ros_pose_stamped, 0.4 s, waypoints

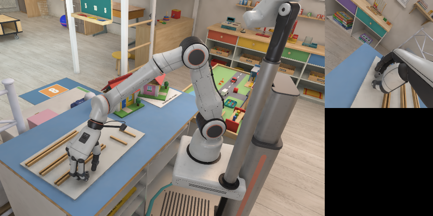R 527 288 35, 0 0 -100, 30 95 0, 36, tips 21 38 177, 34 95 178, 9 95 178, -14 57 94, -30 56 84. Base. Camera 146 918 819, 13 -83 -53, -97 -21 9
pose: {position: {x: 0.5275, y: 0.2883, z: 0.0348}, orientation: {x: -0.154, y: -0.988, z: 0.002, w: 0.002}}
gripper: {position: 0.0356}
thumb: {thumb_x: 0.0215, thumb_y: 0.0382, thumb_z: 0.1770}
index: {index_x: 0.0337, index_y: 0.0949, index_z: 0.1781}
middle: {middle_x: 0.0088, middle_y: 0.0954, middle_z: 0.1777}
ring: {ring_x: -0.0139, ring_y: 0.0572, ring_z: 0.0940}
little: {little_x: -0.0299, little_y: 0.0556, little_z: 0.0845}
base: {forward: 0.0000, left: 0.0000, turn_left: 0.000}

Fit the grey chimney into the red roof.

pose: {position: {x: 0.5278, y: 0.2878, z: 0.0339}, orientation: {x: -0.154, y: -0.988, z: 0.002, w: 0.001}}
gripper: {position: 0.0330}
thumb: {thumb_x: 0.0215, thumb_y: 0.0421, thumb_z: 0.1770}
index: {index_x: 0.0327, index_y: 0.0933, index_z: 0.1786}
middle: {middle_x: 0.0077, middle_y: 0.0938, middle_z: 0.1783}
ring: {ring_x: -0.0139, ring_y: 0.0573, ring_z: 0.0945}
little: {little_x: -0.0296, little_y: 0.0556, little_z: 0.0845}
base: {forward: 0.0000, left: 0.0003, turn_left: 0.000}
